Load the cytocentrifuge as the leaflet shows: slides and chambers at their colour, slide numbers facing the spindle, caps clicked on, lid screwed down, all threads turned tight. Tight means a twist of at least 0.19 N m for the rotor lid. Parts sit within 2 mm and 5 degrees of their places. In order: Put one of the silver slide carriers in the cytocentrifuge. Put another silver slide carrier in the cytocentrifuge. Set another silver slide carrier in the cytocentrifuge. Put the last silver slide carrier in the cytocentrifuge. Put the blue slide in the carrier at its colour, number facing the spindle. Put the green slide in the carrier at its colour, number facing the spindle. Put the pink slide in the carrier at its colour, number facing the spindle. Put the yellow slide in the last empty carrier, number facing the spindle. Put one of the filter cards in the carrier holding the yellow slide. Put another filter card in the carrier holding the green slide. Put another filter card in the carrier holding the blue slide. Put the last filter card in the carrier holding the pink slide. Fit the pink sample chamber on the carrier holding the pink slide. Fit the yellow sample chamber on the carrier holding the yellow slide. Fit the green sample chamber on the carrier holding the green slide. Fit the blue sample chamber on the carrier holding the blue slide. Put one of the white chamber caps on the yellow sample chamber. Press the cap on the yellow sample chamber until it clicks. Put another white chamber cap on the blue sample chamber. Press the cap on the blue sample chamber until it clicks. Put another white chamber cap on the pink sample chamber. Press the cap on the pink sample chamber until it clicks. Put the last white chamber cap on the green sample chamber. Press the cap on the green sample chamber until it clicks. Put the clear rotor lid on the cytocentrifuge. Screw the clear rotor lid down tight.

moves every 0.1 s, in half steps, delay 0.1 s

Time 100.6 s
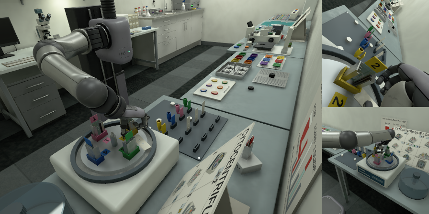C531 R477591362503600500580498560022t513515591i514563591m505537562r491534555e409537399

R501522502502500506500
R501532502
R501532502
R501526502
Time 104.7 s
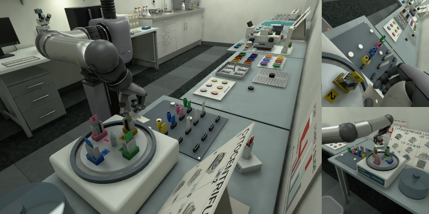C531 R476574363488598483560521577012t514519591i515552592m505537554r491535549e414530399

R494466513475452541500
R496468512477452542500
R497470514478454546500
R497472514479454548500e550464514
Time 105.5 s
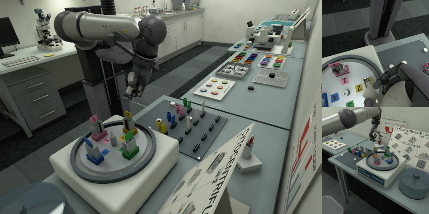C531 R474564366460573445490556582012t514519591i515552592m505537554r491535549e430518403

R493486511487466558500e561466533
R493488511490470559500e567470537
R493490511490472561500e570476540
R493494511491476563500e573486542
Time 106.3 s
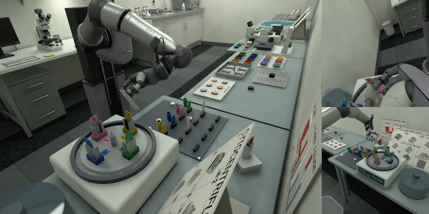C531 R471560368444531423432535564012t514519591i515552592m505537554r491535549e453511416

R493500509494492566500e570534547
R493510509495494557500e561542539
R496526508497498539500e548548527
R498530505e532538518
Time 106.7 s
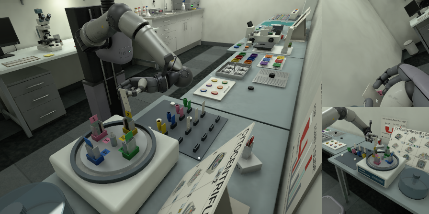C531 R469560369442504419419505559012t514519591i515552592m505537554r491535549e466516424

R499520503498500507500
Rt498502498r500501499
R499500503
hold
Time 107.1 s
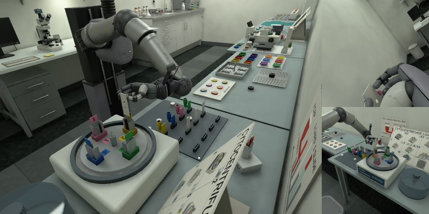C531 R469564369441500419419501559012t514519591i515552592m505537554r491535548e470521427

hold
hold
R499506504497500497500
R499514504491502493500e508510505
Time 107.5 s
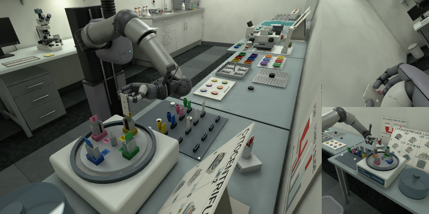C531 R469564369441500419419501559012t513519591i515552592m505537554r491536548e470521427

R502520506e511516507
R502518506494500496500e513512512
R502512506
hold
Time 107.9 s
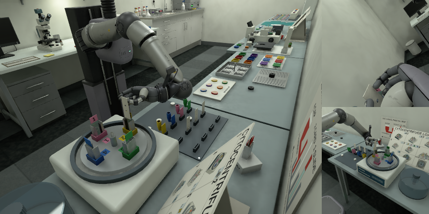C531 R470567369441499419419506559012t512519591i515552592m505537554r491536548e471523428

hold
hold
R498502501
R498506501499502498500t501502499e506508504
R498510501e509512507
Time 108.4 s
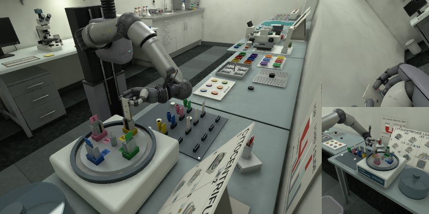C531 R470568369441499419419506559012t512519591i515552592m505537554r491536548e472523428

R501512502e509514507
Re506510504
hold
R499500503t500503499i500497500m500501500
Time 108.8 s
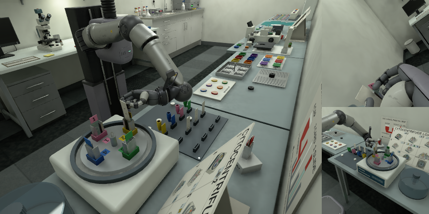C531 R470570369440499420420507559009t514521590i516548590m505537554r491536548e473525429

Rt501503501i500499502m500500508r500498508
Rt501504501i500498502
Rt501504501i500497501
Rt500505500i500496500
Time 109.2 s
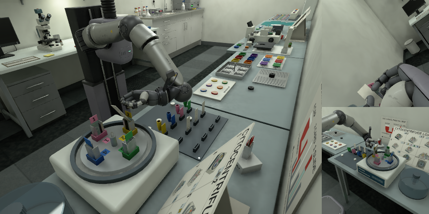C531 R469570369440499420420507559004t514524591i516546592m505536561r492534554e473526429

Rt500505500
Rt500505500i500498500
R499496503t500505500
R499484503t500505500
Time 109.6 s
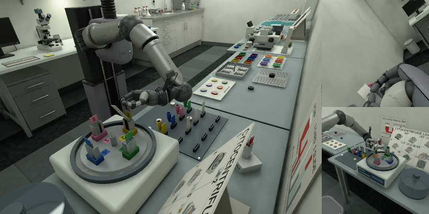C531 R469570369440499420420507559000t515529591i516543592m505537562r491534556e473526429

R499470503t500505500e508480521
R499460503t500505500e512478528
R501468504t500501499i500498499
Rt501502498i501496498m500500498r500500498
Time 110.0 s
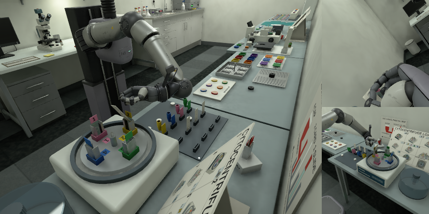C531 R469566369441499420420507559000t514533591i516543592m505537562r491534556e474523432

Rm500500497
Rr500500497
Ri500498499m500500498
Rt500499502i499504505
Rt500488511i497520513m500500501
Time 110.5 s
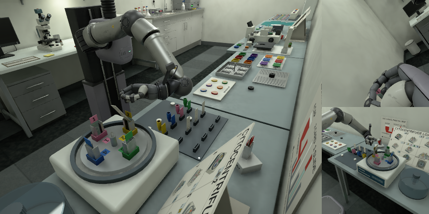C531 R470564369440499420420507559000t515533591i516542592m505537559r491534553e475522433

Rt498470514i496537513m500500502r500500501
Rt497462510i497538507m500499503r500500503
Rt498470504i499529500m500500503
Rt500481499
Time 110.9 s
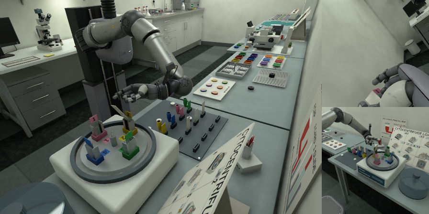C531 R470564369440499420420507559034t513509605i512574606m505537561r492534554e475522433

hold
Rt500496499
hold
hold
R499492503503500490500t500504501i500491501
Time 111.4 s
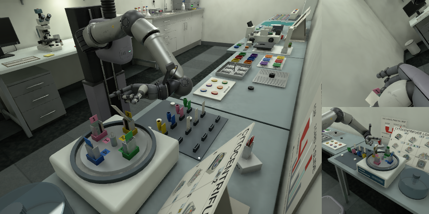C531 R470564369440499420420507559059t513490603i512588604m505537563r491534555e475522433

R496488501504500477500t500511501i500484501
R494484500510500456500i500485501
R489486498513502438500t500513500i500487500
R486486497517506419500t499511500i500487500
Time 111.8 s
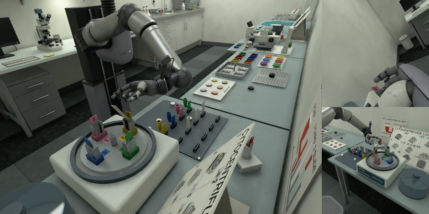C531 R469563369441512420422518560042t513500605i512573605m505537563r491534555e473517433

R485486495520512410500t500512500i500488500
R485486495523518406500t500512500i500488500
R485486493528522407500t500510500i500495500
R484486491531528410500t500509500i500495500
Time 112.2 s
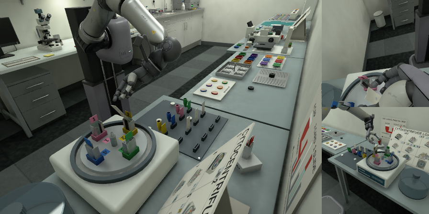C531 R467563368452551428444546569022t513513605i512559605m506537563r491534555e459500429

R482486492534532413500t500503500i500499500
R481488490536538417500t500502499i501493499m500500499r500500499
R481490490539542420500t500502500i500499500r501500500
R481490490545546424500t500503499i500497499r501500500
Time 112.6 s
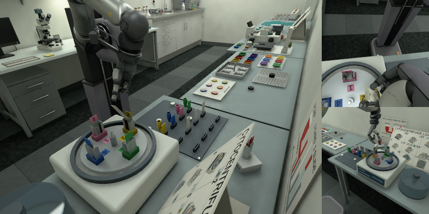C531 R464562367476583450486549586014t513519604i513555605m506537562r491534555e436493421

R481492490548548427500t500507499i500495499m500500498r500500498
R481494488552550432500t500501500i500501500m500500501r499500500
R481496488556552437500t500503500i500497500m499500500r499500500
R481496488560552442500t500500501i500504501m500500501r500500501
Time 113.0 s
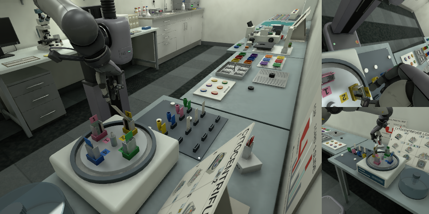C531 R462561365506598480529518594009t513523604i513553605m506537562r492534554e417499412

R481496490564550447500r500500501
R481498490564546453500
R484498491562540460500
R487502494549530471500
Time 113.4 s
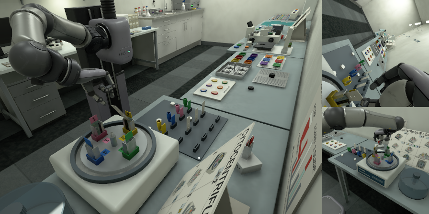C531 R460561364532595507552476582010t513523605i513555605m506537562r492534555e405512405

R492506496534520481500
R497506499518510491500
hold
hold
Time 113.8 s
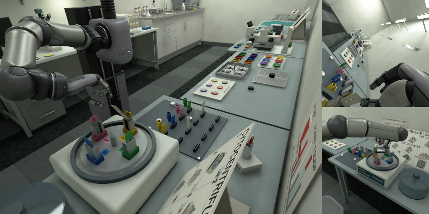C531 R459561363547585524558450564010t513523605i513555605m506537562r491534555e402520403

hold
hold
R507506508
R515514512
R517522513
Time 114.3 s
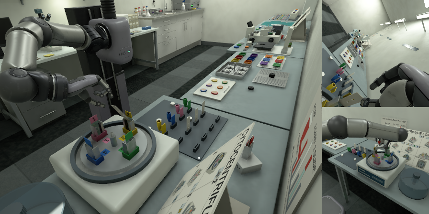C531 R459562364547585524558450564010t513523605i513555605m506537562r491534555e402521403

R517524511
R514520508
R511516507
hold
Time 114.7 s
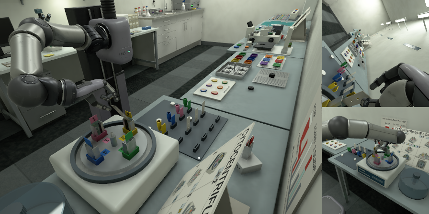C531 R462566365547585524558450564010t513523605i513555605m506537562r491534555e403521403

hold
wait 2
Rt500506500i500495500
hold
Ri500495500
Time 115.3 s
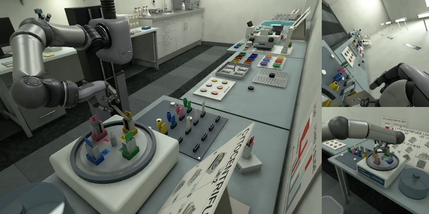C531 R463567366547585524558450564010t513523605i513555605m506537562r491534555e403521403

Rt500505500i501495500
Rt500505500i501495500
Rt500505500i501495500
Rt500505500i500495500
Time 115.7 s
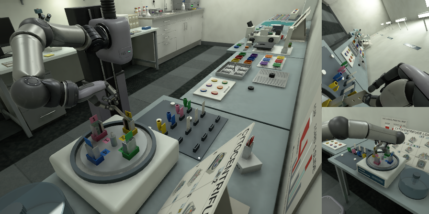C531 R463567365547585524558450564000t513531605i514548606m506537562r491534555e403521403

Ri500495500
Rt500505498i500494498r500500499
Rt501509496i502491496m500500497r500500497
hold
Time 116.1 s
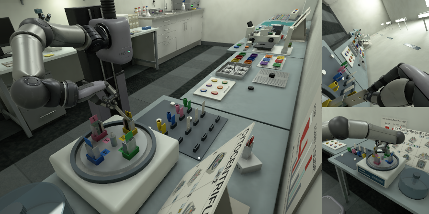C531 R463567365547585524558450564000t513534605i514545606m506537562r491534555e403521403

Rt501510497i502492497
Rm500500497r500500498
Rr500500498
R499496503m500500497r500500498
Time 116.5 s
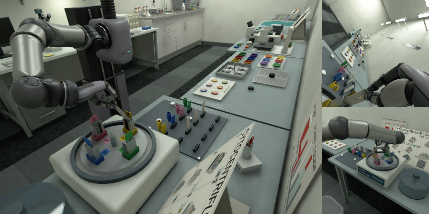C531 R463567365547585524558450564000t513536604i515545606m506537559r491534552e403521403

R496490501
R496482501499500503500t501508497i500490496m500500497r500500498
R498478501496500508500
R506478504493500515500
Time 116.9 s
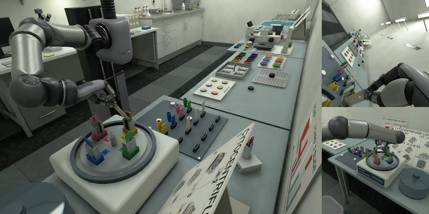C531 R462566365547585524558450564000t513536604i515545606m506537556r491534551e402521403

R516480509489500523500m500501498r500501498
R524480513488500530500
R528482513484500533500
R528486513484500533500
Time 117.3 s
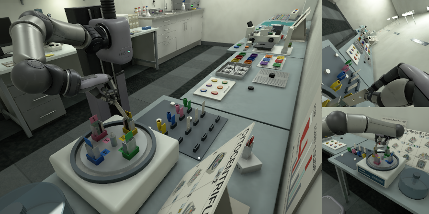C531 R464563366536591520564461566000t513535604i514544605m506538553r491535548e404516404

R528490513484500533500r500501499
R526492512484500533500
R523494511486500531500
R518494508489500523500
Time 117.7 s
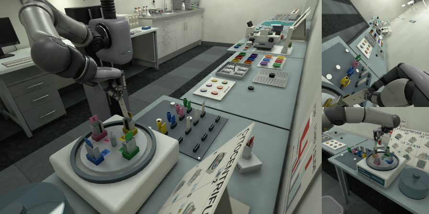C531 R468561368516598511570481569000t513535604i514544605m506538553r491535547e411508407

hold
R503498503
hold
hold
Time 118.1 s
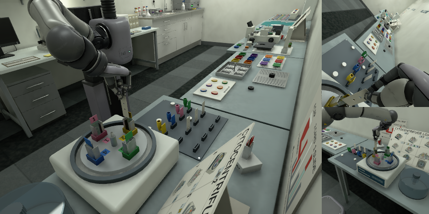C531 R470561368506600506571491570000t513535604i514544605m506538553r491536547e415505408

hold
R505504507501496497500
R505512509501492497500
R505518509
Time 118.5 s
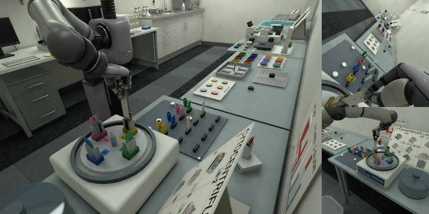C531 R470561369507600507570490571000t513535604i514544605m506538553r491536547e415505408

R504518505
R503518503
R501516504
R501512504
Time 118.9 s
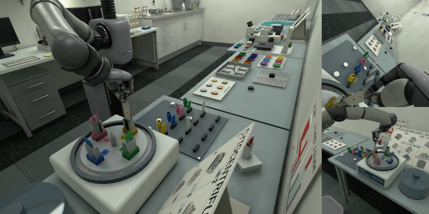C531 R471565369507599507568490572000t513535604i514544605m506538553r491536547e415506407

hold
hold
hold
R499508503
R499520503
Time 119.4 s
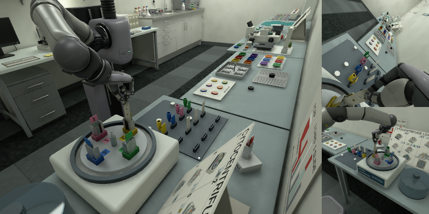C531 R471566369507599507568490572000t513535604i514544605m506538553r491536547e415507407

R499528503
R501532502
R501530502
R501528502
